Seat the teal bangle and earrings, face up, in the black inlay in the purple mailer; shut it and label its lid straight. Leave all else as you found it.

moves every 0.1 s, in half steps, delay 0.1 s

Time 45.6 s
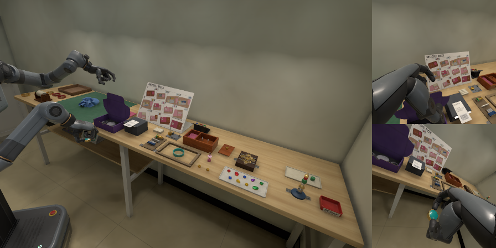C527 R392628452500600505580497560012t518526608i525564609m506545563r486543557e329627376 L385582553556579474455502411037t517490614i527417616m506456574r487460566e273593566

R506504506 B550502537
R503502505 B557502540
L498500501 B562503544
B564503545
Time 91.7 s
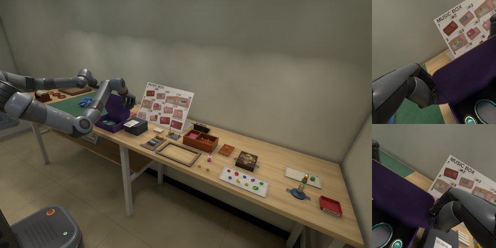C527 R408624555486599508547500588001t517536624i524553625m506553625r487552621e383609448 L364624580514599492452500412001t517464624i524447625m506447625r487448621e256595549

R497500495502516499500t500505498i500495498m500499499r500495500 L497500495502486499500t501491497i500504498m500501499
R494502490504530500500t501510496i499492497m500498498 L495500491502472499500t501486494i499508496m500503498r500503499
R493500488504534500500t501515494i499490496m500497497r500498499e489518488 L495500487502464496500t501485494r500504498
R493500488503536501500r500497499 L495500487502464496500t501485495i499509497m500504499
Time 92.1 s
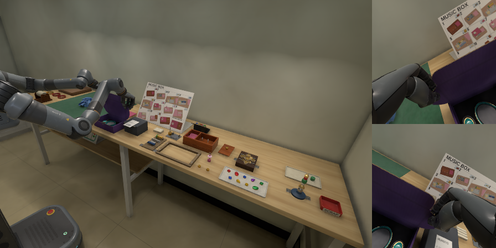C527 R407624554488599512560498580000t517537623i524551625m506552624r487550621e381612446 L363624579516599495465501406000t517462623i524448624m506448624r487449622e258597548

R493502488504536502500t502515495m500497499 L495500487500464496500
R493504488505536504500r500497499 L495502487499464494500
R491502489503536505500r500496498 L495502487499464494500
R491504489504536507500 L496502486497464495500m500503498e520508491
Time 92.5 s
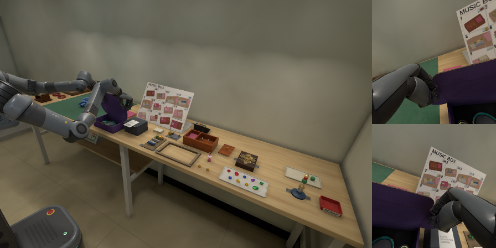C527 R406624551490598518579497561000t517537623i524551624m506551624r487550621e377616446 L362624576521598501492502400000t517462623i524448625m506448624r487450621e262601545

R492504491505534509500 L496502486496464493500
R492504491505534509500 L497504488497466490500
R491506489506534510500 L497504488496466489500
R490506490507534512500e492506498 L498504485495466487500
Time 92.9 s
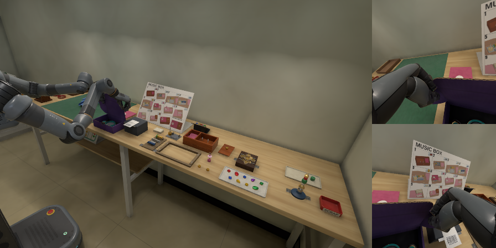C527 R404625549490596525593500538000t517537623i524551625m506551624r487549621e372618447 L361624574527596504519499402000t517462623i524448625m506448624r487450621e265603542

R491506492508532514500e504502495 L499506487494468485500
R491506492510532513500e506502494 L499506487494468485500
R491508492511532515500e503502494 L499506487493468483500
R491508492512530516500e494504494 L499506487493470481500
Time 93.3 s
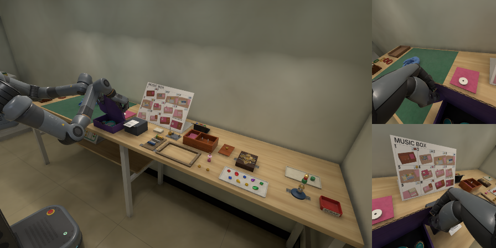C527 R402625547488593535599508513000t517537623i524551625m506551624r487549621e373619445 L360625571535593508542492410000t517462623i524448625m506448624r487451621e268608538

R492508493513528518500e494506494 L501508486493472481500e501510490
R490510494513528518500e498506492 L501508486492472479500e499504498
R490510494514528517500e493510492 L502508487491472477500
R490510494515528519500i499490496m500499499r500499500e492510491 L502508487491474477500
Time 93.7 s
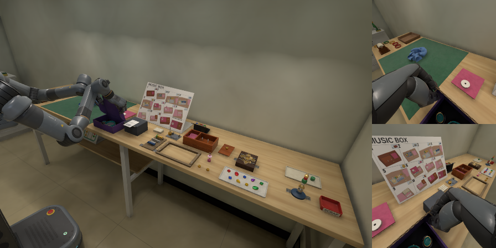C527 R400626546486587547598519493000t517537623i524551625m506551624r487548620e372620444 L360626569547587513559480422000t517462623i524447625m506448624r487451621e268610536

R490510494516526521500e494510485 L503510485493474476500t503485495i499510496r500501500e500532468
R490512494520524519500e487514482 L503510485497476474500
R489514493522520515500e475524477 L504512484498480473500
R488516491525516511500e461532472 L502516483504484475500
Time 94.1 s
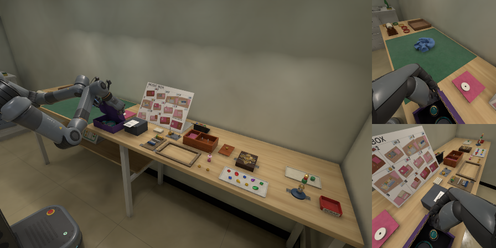C527 R399627544487578561591534477000t517536624i524552625m506552624r487549621e369624440 L359627566559578521569466436000t517463624i524447625m506447624r487451621e266616530

R488522486528508500500e459538452 L499522478516492475500e468536465
R486528483531502489500e466538429 L495528475526500478500e458542455
R486530480531496482500 L494530473531504482500e455540454
R487530482530494480500 L493530476531506486500e454532457
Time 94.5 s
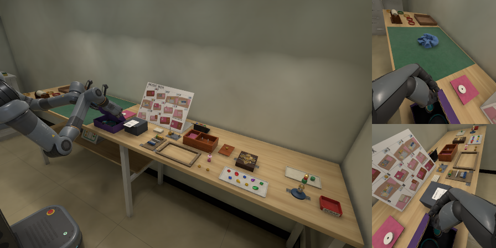C527 R397631540494564577591535478000t517536624i524552625m506552624r487549621e361631426 L358630563568564536567465435000t517464624i524447625m506447624r487450621e258624522

R488532484528494477500 L495532480533508490500e456526461
R489532485527494475500 L494532482534508492500e458524464
R490530487523492473500t503517494m500498500r500497498 L493532483534508494500e464520465
R491528489519492473500 L494530485533508497500e470514471
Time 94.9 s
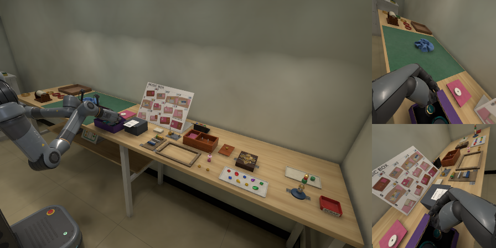C527 R395636536502547588597521487000t517536624i524551625m506552624r487549621e357634411 L355635559573548548563479425000t517463624i524448625m506447624r487450621e250629515

R494520494512494484500 L497520490521506500500e481506483
Le492502493
R498504504
R498504504500496500500
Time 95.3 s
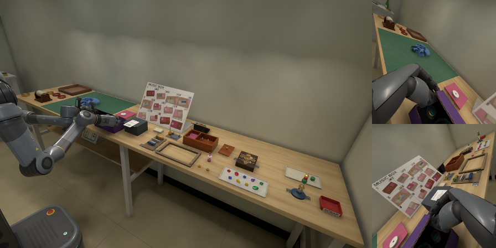C527 R394639535504541591599512490000t517536624i524551625m506552624r487549620e356634408 L355638558574541553562488422000t517463624i524448625m506448624r487450621e248630512

Lt502484494i499508497r500503499
hold
R498502504t502512496i499493497m500499500r500499499
Rt501504499i500498499r500499500 Lt502487496i500506497m500502499
Rt500499500i500501500m500501500r500501500 Lt502489496
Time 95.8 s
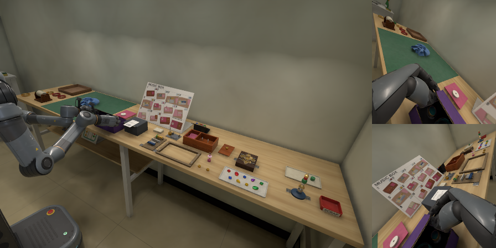C527 R394639535504540591599511491000t517536624i524552625m506552625r487550620e356634407 L355638558574541553562488422000t517463624i524448625m506448624r487450622e248630512

Rt500499500i500501500r500501500 Lt501490497i500505498
Rt500498500i500502500m500502500r500502500 L503502501500502500500t501491497
Rt500498500i500502500m500503500r500503500 Li500504499m500501500r500502499
Rt500495500i501507500m500508500r499507500 Lt501492498
